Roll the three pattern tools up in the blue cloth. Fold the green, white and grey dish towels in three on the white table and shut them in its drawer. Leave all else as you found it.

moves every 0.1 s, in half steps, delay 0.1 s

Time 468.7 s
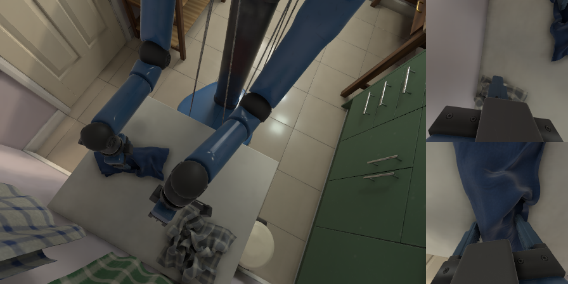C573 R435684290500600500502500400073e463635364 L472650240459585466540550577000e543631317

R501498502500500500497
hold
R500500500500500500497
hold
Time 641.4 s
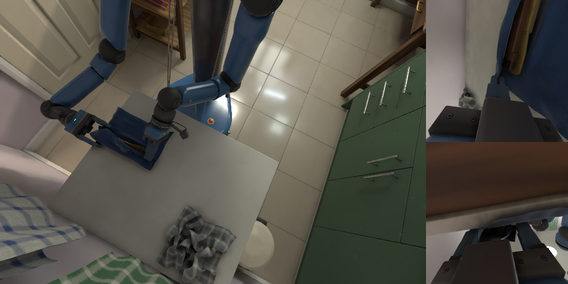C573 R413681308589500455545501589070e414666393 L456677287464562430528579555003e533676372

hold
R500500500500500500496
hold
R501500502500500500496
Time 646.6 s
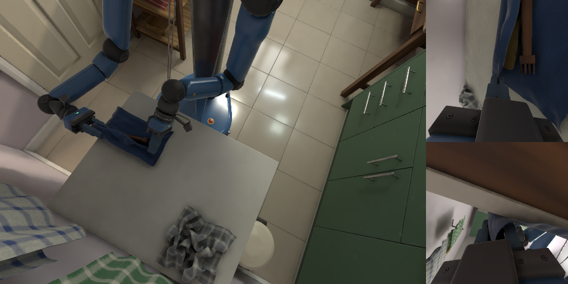C573 R415677310589504455536554576029e416668396 L459675293464562430528579555003e537677375

R503496505479500511500 L504500509
R502496504484500508500 L504498507
R501496502487500506500 L503498505
hold
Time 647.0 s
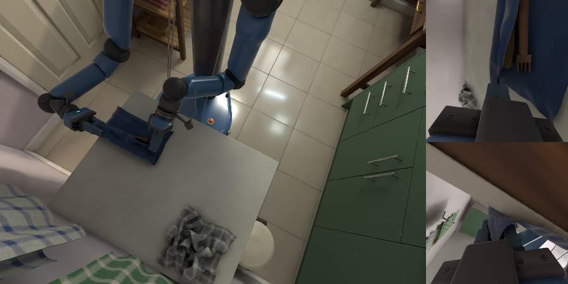C573 R415677311589504455530568567029e416668397 L460675295464562430528579555003e538677376

hold
hold
R501500502495500503500 L501498502
R502498504489498505500 L502498504
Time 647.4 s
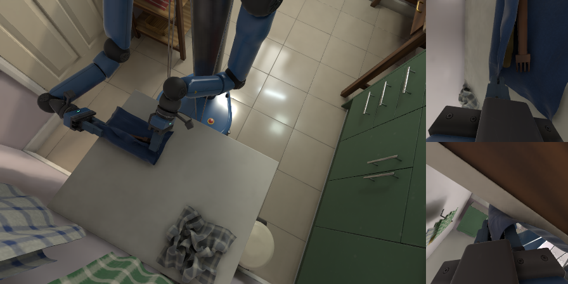C573 R415676311589504455529570565029e417669397 L460675295464562430528579555003e538677377

R502498504484498508500 L504500507498500501500
R502498504479500511500 L504500507
R502498504477500512500 L504498507
R500498504479498512500 L504498509
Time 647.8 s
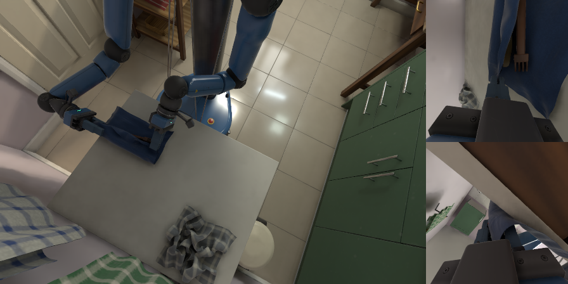C573 R416676312589505455524579556029e417669397 L460675296464561429528579555003e540677377

R501500506479498513500 L504500509
R503500505477500512500 L504500507
R504500503477500512500 L504500507
R502500504477498512500 L504502509
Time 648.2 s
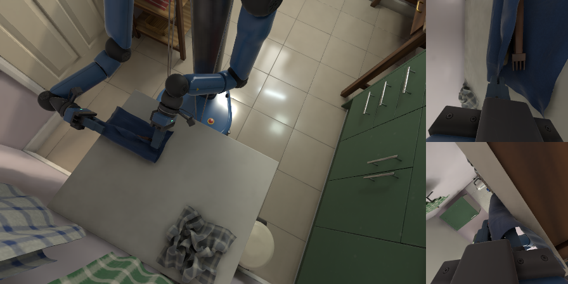C573 R416676313589505455516590541029e418669398 L461675298464561429528579555003e541677378

R502500504477498512500 L504502509
R502500504479498511500 L504502507
R502500504479498511500 L505502506
R502500504477500512500 L505502506
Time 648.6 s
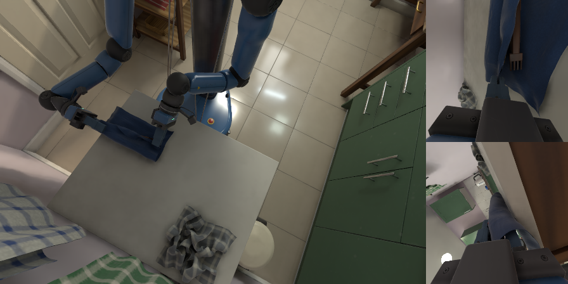C573 R416676314589505455507597525029e418670399 L462675300464561430528579555003e543677379

R503498505477500512500 L504502507
R503498505477498512500 L504504507
R502500504479498511500 L504504507
R502502504479500511500 L504504507
